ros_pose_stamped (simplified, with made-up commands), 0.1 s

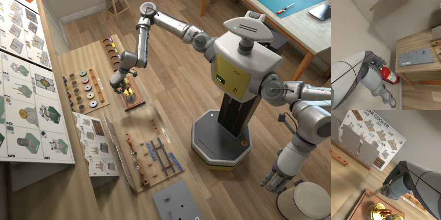R 580 -428 1033, -1 1 -100, 98 -22 -1, 0, tips 17 40 134, 18 64 135, 7 48 70, -11 45 61. L 424 440 1286, 0 0 -100, -97 -26 0, 104, tips 9 10 133, 25 -112 135, 6 -113 136, -11 -113 131. Base. Camera 795 396 2061, -27 -44 -85, -77 63 -8
right_pose: {position: {x: 0.5797, y: -0.4281, z: 1.0335}, orientation: {x: -0.781, y: -0.625, z: 0.001, w: 0.006}}
right_gripper: {position: 0.0000}
right_thumb: {thumb_x: 0.0168, thumb_y: 0.0400, thumb_z: 0.1339}
right_index: {index_x: 0.0180, index_y: 0.0638, index_z: 0.1355}
right_middle: {middle_x: 0.0068, middle_y: 0.0479, middle_z: 0.0696}
right_ring: {ring_x: -0.0107, ring_y: 0.0452, ring_z: 0.0609}
left_pose: {position: {x: 0.4244, y: 0.4396, z: 1.2861}, orientation: {x: 0.794, y: -0.608, z: 0.000, w: 0.001}}
left_gripper: {position: 0.1037}
left_thumb: {thumb_x: 0.0087, thumb_y: 0.0103, thumb_z: 0.1330}
left_index: {index_x: 0.0254, index_y: -0.1120, index_z: 0.1350}
left_middle: {middle_x: 0.0063, middle_y: -0.1131, middle_z: 0.1355}
left_ring: {ring_x: -0.0114, ring_y: -0.1131, ring_z: 0.1312}
base: {forward: 0.0000, left: 0.0000, turn_left: 0.000}

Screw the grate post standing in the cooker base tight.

right_pose: {position: {x: 0.5809, y: -0.4281, z: 1.0336}, orientation: {x: -0.911, y: -0.413, z: 0.002, w: 0.003}}
right_gripper: {position: 0.0005}
right_thumb: {thumb_x: 0.0174, thumb_y: 0.0517, thumb_z: 0.1304}
right_index: {index_x: 0.0188, index_y: 0.0520, index_z: 0.1319}
right_middle: {middle_x: 0.0068, middle_y: 0.0479, middle_z: 0.0680}
right_ring: {ring_x: -0.0107, ring_y: 0.0457, ring_z: 0.0600}
left_pose: {position: {x: 0.4249, y: 0.4399, z: 1.2858}, orientation: {x: 0.794, y: -0.608, z: 0.000, w: 0.001}}
left_gripper: {position: 0.1035}
left_thumb: {thumb_x: 0.0092, thumb_y: 0.0096, thumb_z: 0.1338}
left_index: {index_x: 0.0253, index_y: -0.1117, index_z: 0.1348}
left_middle: {middle_x: 0.0069, middle_y: -0.1124, middle_z: 0.1347}
left_ring: {ring_x: -0.0114, ring_y: -0.1133, ring_z: 0.1311}
base: {forward: -0.0001, left: 0.0000, turn_left: 0.000}
